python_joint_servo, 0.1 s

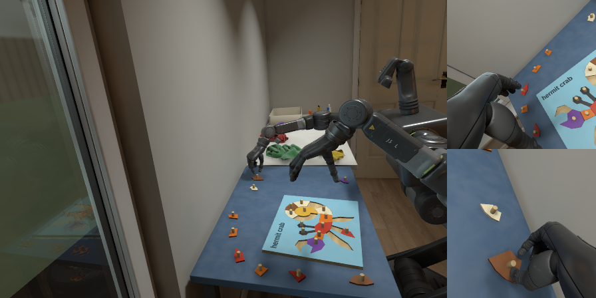R joints 98 28 -94 53 107 -51 -27, 706 -171 47, 0 0 -100, 71 71 0, 12, tips 15 28 125, 15 66 125, 7 44 74, -10 40 66, -21 39 60. L joints 103 87 -55 110 95 -90 13, 420 420 282, 0 0 -100, -98 19 0, 96, tips 15 12 123, 21 -106 124, 4 -106 125, -13 -107 122, -28 -104 102. Torso joints 174. Base. Camera 441 1207 639, 29 -91 -30, -96 -27 -11
right.servo_j([1.703, 0.496, -1.634, 0.918, 1.871, -0.881, -0.477])
right.gripper.move(0.012)
right.move_thumb(0.015, 0.028, 0.125)
right.move_index(0.015, 0.066, 0.125)
right.move_middle(0.007, 0.044, 0.074)
right.move_ring(-0.010, 0.040, 0.066)
right.move_little(-0.021, 0.039, 0.060)
left.servo_j([1.802, 1.513, -0.954, 1.912, 1.659, -1.570, 0.233])
left.gripper.move(0.096)
left.move_thumb(0.015, 0.012, 0.123)
left.move_index(0.021, -0.106, 0.124)
left.move_middle(0.004, -0.106, 0.125)
left.move_ring(-0.013, -0.107, 0.122)
left.move_little(-0.028, -0.104, 0.102)
torso.move(0.174)
base.move(0.000, 0.000, 0.000)

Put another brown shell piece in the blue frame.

right.servo_j([1.686, 0.492, -1.631, 0.911, 1.867, -0.869, -0.484])
right.move_middle(0.007, 0.043, 0.074)
right.move_ring(-0.010, 0.041, 0.066)
